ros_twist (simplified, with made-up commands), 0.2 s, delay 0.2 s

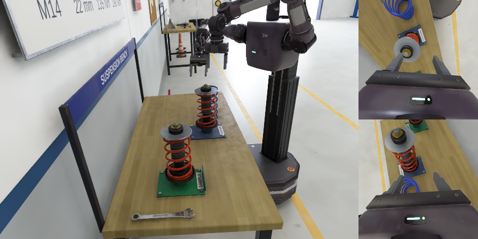R 472 -160 299, 47 52 -71, 74 -67 0, 80. L 490 39 390, 0 -1 -100, -55 84 -1, 80. Base. Camera 1258 1022 730, -42 -78 -46, -86 50 -7

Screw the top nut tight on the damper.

finished: true
